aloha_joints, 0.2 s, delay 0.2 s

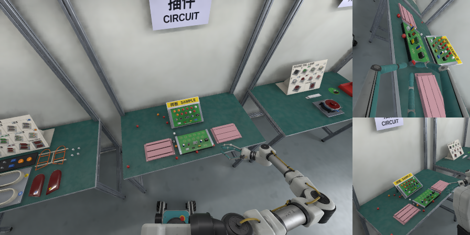R joints 58 77 -85 83 163 -46 -33, 537 -368 816, 44 76 -47, 90 -34 29, 28, tips 0 -21 199, 18 10 200, -17 10 200. Torso joints 365. Base. Camera 74 -12 1880, 58 1 -81, 0 -100 -1
[1.008, 1.351, -1.489, 1.455, 2.840, -0.804, -0.584, 0.16, 0.000, -0.021, 0.199, 0.018, 0.010, 0.200, -0.017, 0.010, 0.200, 0.365, 0.000, 0.000, 0.000]

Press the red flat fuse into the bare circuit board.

[0.698, 1.216, -1.117, 1.320, 2.841, -0.876, -0.831, 0.16, 0.000, -0.021, 0.199, 0.018, 0.010, 0.199, -0.017, 0.010, 0.199, 0.365, 0.000, 0.000, 0.000]
